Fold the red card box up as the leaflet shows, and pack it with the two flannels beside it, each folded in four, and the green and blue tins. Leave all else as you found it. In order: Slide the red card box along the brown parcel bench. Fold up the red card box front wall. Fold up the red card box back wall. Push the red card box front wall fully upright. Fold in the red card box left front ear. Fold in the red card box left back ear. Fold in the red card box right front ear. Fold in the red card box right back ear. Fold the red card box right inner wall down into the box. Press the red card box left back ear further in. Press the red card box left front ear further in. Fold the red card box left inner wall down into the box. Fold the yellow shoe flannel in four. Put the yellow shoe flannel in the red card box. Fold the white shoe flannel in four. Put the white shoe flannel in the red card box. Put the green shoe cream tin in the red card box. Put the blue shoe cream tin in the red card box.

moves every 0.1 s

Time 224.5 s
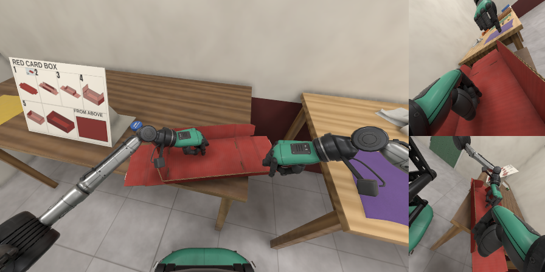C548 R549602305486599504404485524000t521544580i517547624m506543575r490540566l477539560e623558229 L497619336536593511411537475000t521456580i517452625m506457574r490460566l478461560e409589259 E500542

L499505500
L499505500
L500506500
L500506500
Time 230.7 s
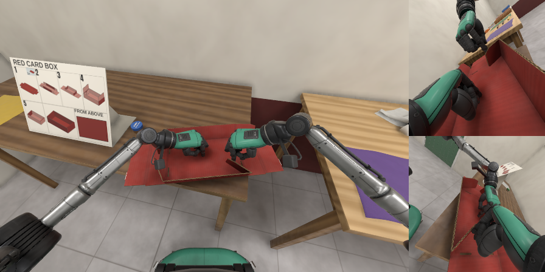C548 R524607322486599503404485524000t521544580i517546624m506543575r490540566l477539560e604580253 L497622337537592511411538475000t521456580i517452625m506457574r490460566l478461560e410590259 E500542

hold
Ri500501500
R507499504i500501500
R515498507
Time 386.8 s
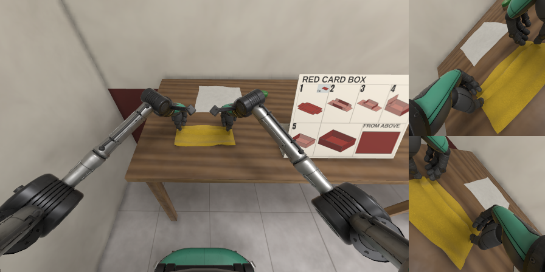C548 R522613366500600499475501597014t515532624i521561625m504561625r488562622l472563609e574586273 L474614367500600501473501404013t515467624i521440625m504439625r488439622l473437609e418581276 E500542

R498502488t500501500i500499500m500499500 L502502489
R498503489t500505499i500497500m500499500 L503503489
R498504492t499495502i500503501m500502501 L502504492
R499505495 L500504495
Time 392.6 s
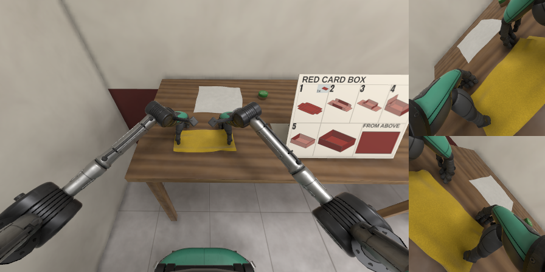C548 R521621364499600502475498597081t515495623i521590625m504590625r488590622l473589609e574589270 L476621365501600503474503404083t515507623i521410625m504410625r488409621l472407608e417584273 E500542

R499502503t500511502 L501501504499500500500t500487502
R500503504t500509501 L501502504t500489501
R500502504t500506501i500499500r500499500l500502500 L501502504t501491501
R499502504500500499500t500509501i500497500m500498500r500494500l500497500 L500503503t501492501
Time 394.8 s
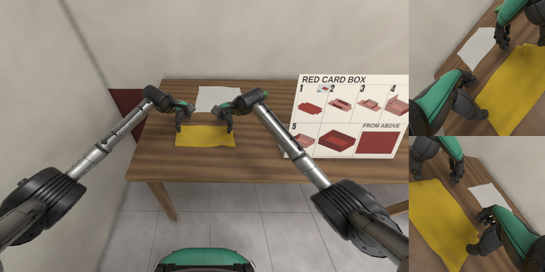C548 R521612368500600501463499593068t515506625i521588625m504588625r488588622l473589609e573585275 L476612371500600501461501408072t515496624i521410625m504410625r488409621l472407608e420579279 E500542

R503489491500485500500r500505499 L496489503500515500500
R504492490499484500500l500503499 L497490502499516500500
R503493490499483500500 L498492501499517500500
R502495490501483499500 L499494501500517500500
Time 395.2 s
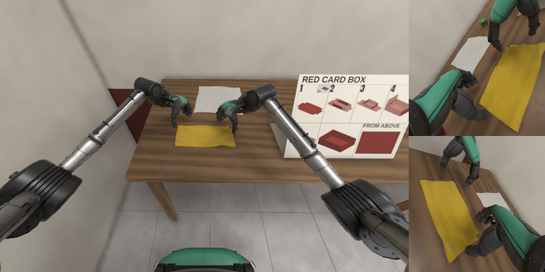C548 R522609363500600501441499581072t515503624i521590625m504590625r488591621l473592608e578583275 L475608372500600501440500420072t515497624i521410625m504410625r488409621l472407608e418575281 E500542

R501496490503482499500 L500496500500518500500
R500497490503482499500 L502496500500518499500
R499497490502483499500 L504497500500518499500
R497498490502483499500 L505497501500517500500
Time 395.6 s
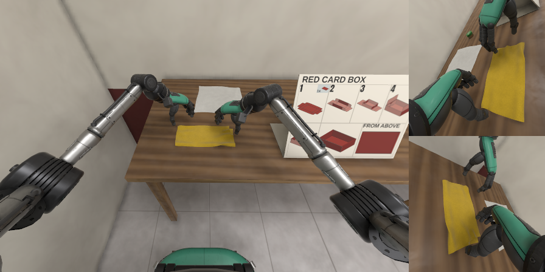C548 R522607359501600506422497562072t515503624i521590625m504590625r488591621l473593608e582582274 L476607372501600501421501439072t515497624i521410625m504410625r488409621l472407608e419572284 E500542

R496498490503483499500 L505497501500517500500
R495498490503484499500 L505498501500516500500
R495498491502485499500 L506498501500515500500
R495499492502486499500 L507498500500514500500
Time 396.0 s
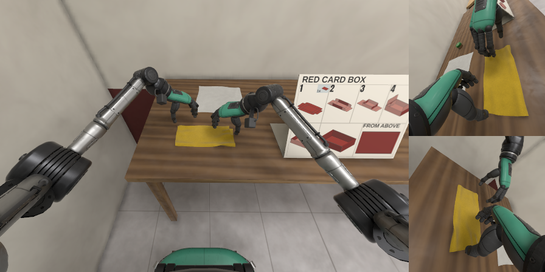C548 R520606356501599510410496544072t515503624i521590625m504590625r488591621l473593608e584581273 L478606372500600500410501457072t515497624i521410625m504410625r488409621l472407608e424569288 E500542

R495500492502487499500 L507499500500513500500
R495500492502488499500 L506500501500512500500
R495499494502491499500 L505500500500510500500
R497499497501495500500 L503500500500506500500
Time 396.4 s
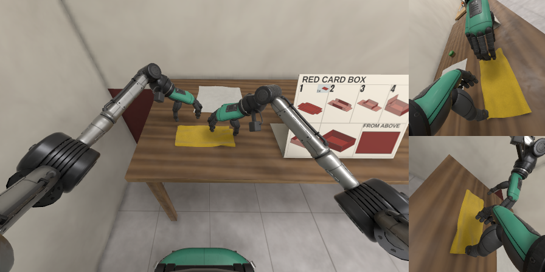C548 R517606353500599514404496527072t515503624i521590625m504590625r488591621l473593608e584581274 L481606373501600500403501475072t515497624i521410625m504410625r488409621l472407608e429565291 E500542

hold
hold
Rm500499500r500499500 L500499500t500499500i500501500m500501500r500501500l500502501
R497500499500498499500t500506500i500494500m500494500r500493500l500494501 L504500500500501500500t500494500i500506500m500506500r500507500l500509501
R494500498501495499500t500511500i500488500m500488500r500488500l500489501 L508500501500503500500t500488500i500512500m500512500r500512500l500513501
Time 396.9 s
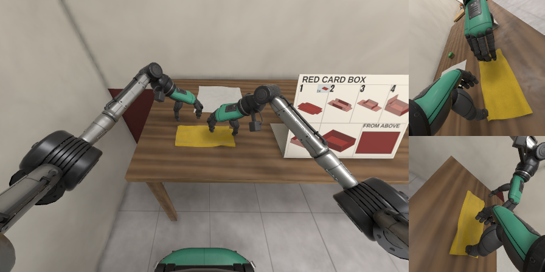C548 R516606353500599515403496524065t515506624i521587625m504586625r488586621l473588609e584581274 L482606373501600500403501477065t515493624i521414625m504414625r488413621l473414609e430565292 E500542

R492501497502494499500t500511500i500488500m500489500r500489500l500492501 L510501502500505500500t500493500i500507500m500508500r500508500l500504500
R490502496502493499500t500503500i500498500m500499500r500495500l500495500 L512502502500506500500t501490500i500505500m500502500r500505500l500502500
R489503496502492499500t501516498i500493499m500496499r500497500l500497500 L514503501500506500500t501500500m500501500l500502500
R488504496501492499500t500502500i500498500m500498500r500499500l500497500 L514505500500507500500t500497500i500504500m500504500r500503500
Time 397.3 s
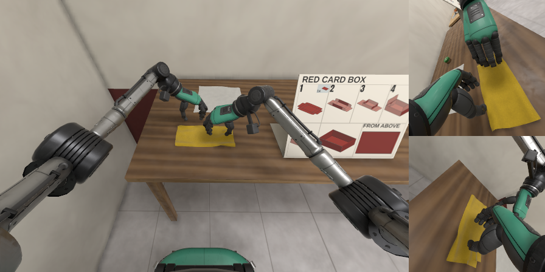C548 R512607351500598518401497513042t515520624i521576625m504578625r488578621l473580609e582581275 L488608373501600500401501486050t516485624i521421625m504420625r488420621l472420609e436562295 E500542

R487505497502492499500t501506500i500495500m500496500 L514506501501507499500t500489498i500507499
R487506497502492499500t500496500i500501500m500500501 L515506501501507499500t499499500i500502500m500501500
R487506497502492499500t500497500 L514507500500505500500t500493499i500504500m500503500
R487507497502493499500 L514508499500504500500t500504500i500498500m500501500
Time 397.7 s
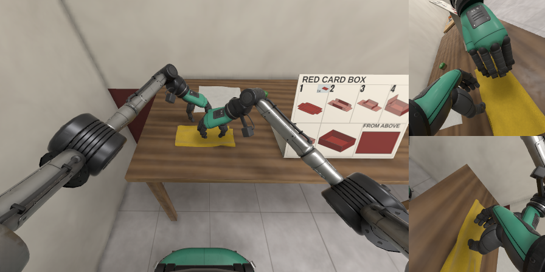C548 R506610350499598520400499501044t515518624i521576625m504577626r488578621l473579609e579581277 L494611374501600500400501495039t515479624i521426625m504424625r488422621l472420609e444558297 E500542

R486510498 L513510499t500503500
R487513500500498500500 L512511499m500499500
R487514502 L510512499
R489513503 L508511499
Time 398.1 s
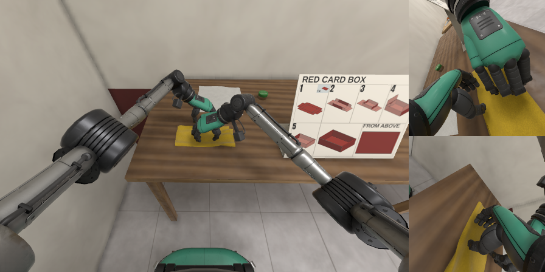C548 R501616351499598520400499498045t515517624i521577625m504577626r488578621l473579609e574582278 L499616373502600500400502496044t515483624i521423625m504423625r488422621l472420609e451556297 E500542

R494508502 L504506499
L501501500
hold
hold
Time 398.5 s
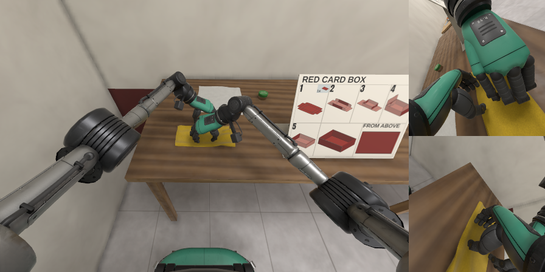C548 R500617351499598520400499498045t515517624i521577625m504577626r488578621l473579609e573582278 L500617373502600500400502496045t515483624i521423625m504423625r488422621l472420609e453555297 E500542

R500501500 L500502499501500500500
R500503500 L500504499502500500500
R500505500 L500505498502500500500
R500505500 L500505497502500500500
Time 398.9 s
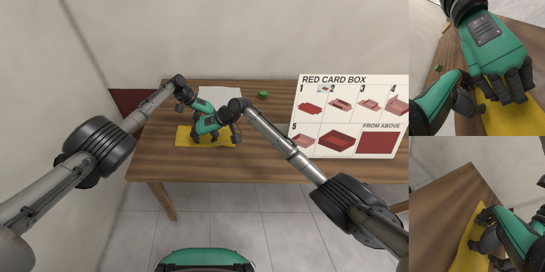C548 R500619351499598520400499498045t515517624i521577625m504577626r488578621l473579609e573583278 L500618373502600503400502496045t515483624i521423625m504423625r488422621l472420609e450559296 E500542

R500504501 L500505497503500500500e487510497
R500504501 L500504498e489507497
L500502498e495504498
L500501499
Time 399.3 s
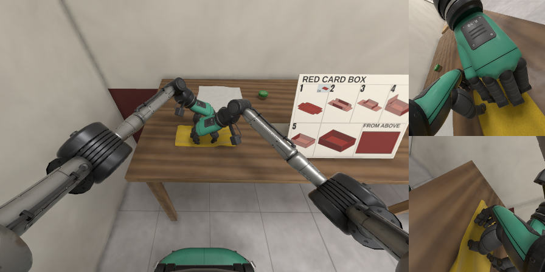C548 R500620351499598520400499498045t515517624i521577625m504577626r488578621l473579609e572583278 L500620372501600505400502496045t515483624i521423625m504423625r488422621l472420609e446562295 E500542

hold
hold
hold
R500501500 L500501500
R500503500 L500503500
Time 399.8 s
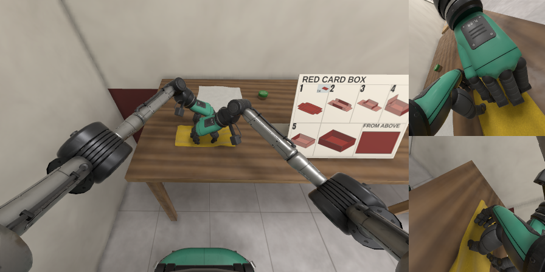C548 R500620351499598521400499498045t515517624i521577625m504577626r488578621l473579609e572583278 L500620372501600505400502496045t515483624i521423625m504423625r488422621l472420609e447562295 E500542

R500504500 L500504500
R500505501 L500504500
Ri500501501 L500504501
hold
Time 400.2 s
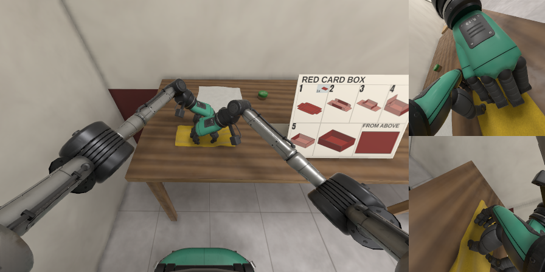C548 R499620352498598521400498498045t515517624i521575625m504577626r488578621l473579609e572583278 L500621373501600505400502496045t515483624i521423625m504423625r488422621l472420609e448561296 E500542

R501504501i501502501 L499505501t500500501
hold
Ri501503501 L499505500
L499505500
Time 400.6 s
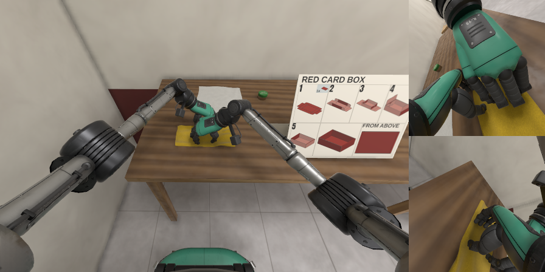C548 R499620352497598521400498498045t515517624i521575625m504577626r488578621l473579609e572583278 L500621373501600505400501496045t515483624i521423625m504423625r488422621l472420609e448561296 E500542

hold
Ri500503500
Ri500504500 L499505500500500499500
hold
R500505500
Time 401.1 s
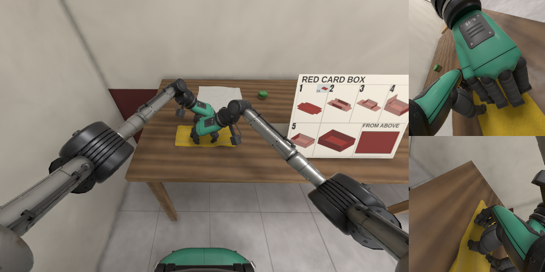C548 R499620352498598521400498498045t515517624i521576625m504577626r488578621l473579609e572583278 L500621373501600506400501496046t515484625i521423625m504423625r488422621l472420609e447562296 E500542

hold
R500505501497500498500 L499505501499500500500
R500505502495500498500i501504501 L498505501498500500500t500499500
R500505502494500498500i501504501 L498505502497500500500
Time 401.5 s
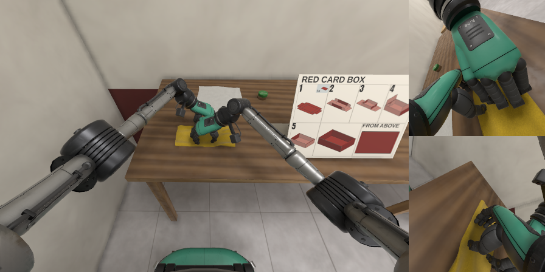C548 R499620352498598519400498498045t515517624i521576625m504577626r488578621l473579609e571582279 L500621373501600505400501496046t515484625i521423625m504423625r488422621l472420609e449560296 E500542

R501505501493500497500i501505501 L499505502497500500500t499499500
R501505501493500497500 L499504502498500500500
R500505501494500497500 L499504501498500500500
R500505500496500498500
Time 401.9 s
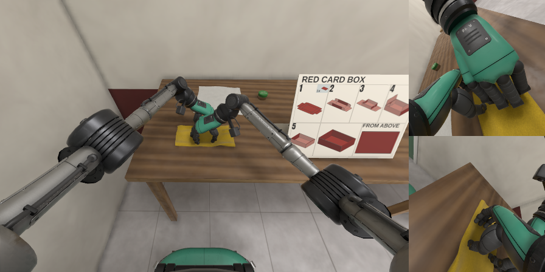C548 R499620352500600509400500498046t515517624i521577625m504577626r488578621l473579609e568580282 L500621373500600501400500496045t516483625i521423625m504424625r488422621l472420609e455554297 E500542

Li500500501
Lt498500500m500499501
hold
Li501499500
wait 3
Li500499500
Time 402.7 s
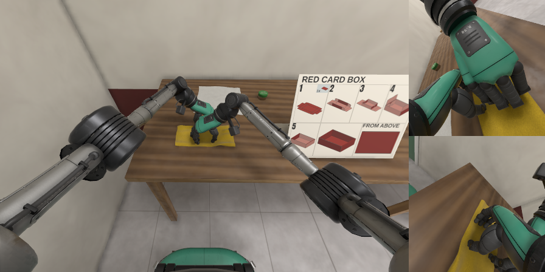C548 R499620352500600508400500498046t515517624i521577626m504577626r488578621l473579609e568580282 L500621373500600501400500496045t515483625i521423625m504424625r488422621l472420609e456554297 E500542

R500505500499499500500 Lt498500499
Lm500498500
R500505499
Lm500498501
